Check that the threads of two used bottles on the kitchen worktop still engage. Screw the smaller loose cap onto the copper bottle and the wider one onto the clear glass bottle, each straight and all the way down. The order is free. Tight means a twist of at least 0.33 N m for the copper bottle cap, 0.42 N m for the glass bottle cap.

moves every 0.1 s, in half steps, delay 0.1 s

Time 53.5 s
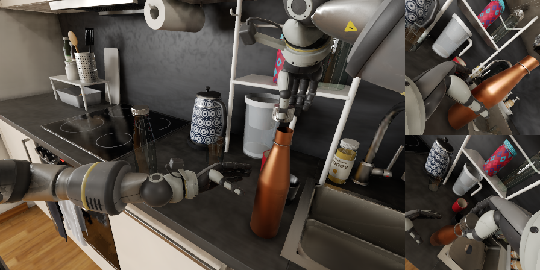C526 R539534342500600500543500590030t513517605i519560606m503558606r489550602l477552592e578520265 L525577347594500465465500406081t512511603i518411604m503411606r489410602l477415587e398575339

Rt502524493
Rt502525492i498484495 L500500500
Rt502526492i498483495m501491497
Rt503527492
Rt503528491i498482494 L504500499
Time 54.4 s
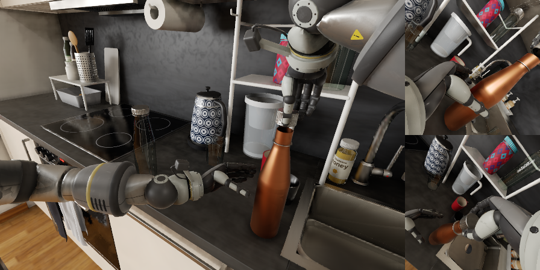C526 R540536341500600500543500590029t513517605i519560606m503559606r489550602l477552592e579521264 L529577346594500466466500406081t512511603i518411604m503411606r489410602l477415587e402576340

L552500482
L544500486t500498501i500501501m500499500
L531500489m500501500
L519500491
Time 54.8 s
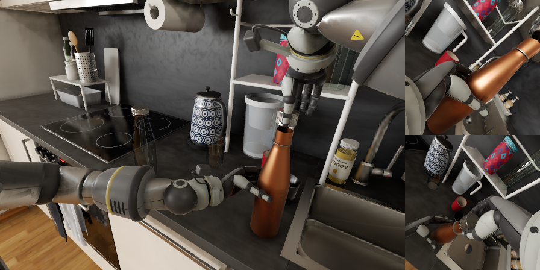C526 R540536341500600500543500590029t513517605i518560606m503559606r489550602l477552592e579521264 L540577342594500466466500406081t512509604i518412604m503411605r489412602l476413587e414578342

Rt503526492
L502500500
Lt500497501i500499500m500502501r500501500l500501501
Lt500494501i500503500m500505501r500504500l500504502
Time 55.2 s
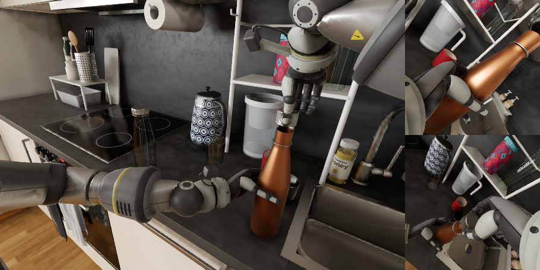C526 R540536341500600500543500590030t513517605i518560606m503559606r489550602l477552592e579521264 L542577341594500466466500406081t512509604i518414605m503412605r489412602l476413586e415578342

Lt500491500i500506500m500508500r500507500l500506503
Lt500489500i500509500m500510500r500510500l500508504
Lt500490500i500510500m500511500r500511500l500507503
Li500510500m500511500r500511500l500508502
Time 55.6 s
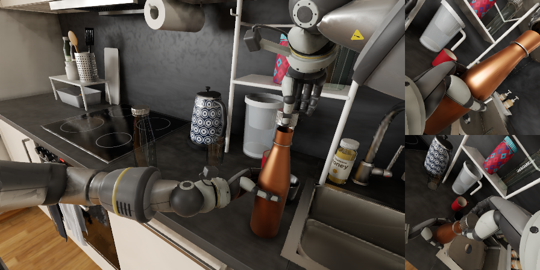C526 R540536341500600500543500590030t514517605i518560606m503559606r489550602l477552592e579521264 L542577341594500466466500406066t513499605i517421606m503420605r489419602l476419589e415578342

Lt500488500i500504500m500501499r500504500l501500500
Lt502470497i500510500m500503499r500503500l500502501
R500500500 Lt503454490i500517500m500506499r500504500
L500506498i499520499m500510499l500505502
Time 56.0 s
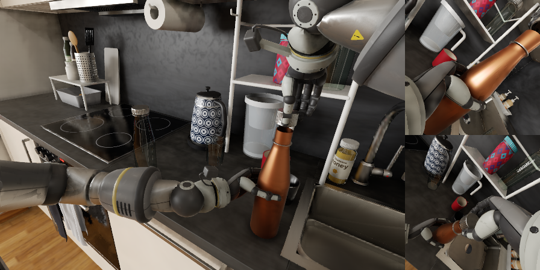C526 R540536341500600500543500590030t514517605i518560606m503559606r489550602l477552592e579521264 L542577341594500466466500406058t513495605i518425605m503425605r489424602l477421590e415578342

L498512498t502456487i499525497m500514498r501507500l500503501
L498512498498500500500
Ll500504501
Lm500512498
